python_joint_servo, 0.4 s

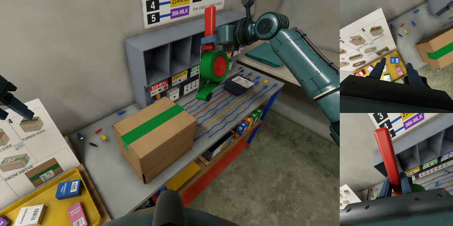R joints 67 30 -44 73 73 -51 0, 707 -133 430, 69 58 -43, 55 -81 -22, 22. L joints 88 84 -74 119 88 -89 34, 406 381 368, 26 -1 -97, -1 -100 1, 56. Torso joints 485. Base. Head 0 44. Camera 112 0 656, 72 0 -70, 0 -100 0
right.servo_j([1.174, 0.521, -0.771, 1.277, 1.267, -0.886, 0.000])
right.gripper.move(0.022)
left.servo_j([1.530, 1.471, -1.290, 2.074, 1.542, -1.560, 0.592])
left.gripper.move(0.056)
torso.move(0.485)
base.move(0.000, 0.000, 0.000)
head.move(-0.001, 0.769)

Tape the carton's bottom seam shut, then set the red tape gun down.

right.servo_j([1.060, 0.643, -0.771, 1.517, 1.036, -0.937, 0.503])
right.gripper.move(0.000)
left.servo_j([1.529, 1.473, -1.290, 2.074, 1.543, -1.558, 0.591])
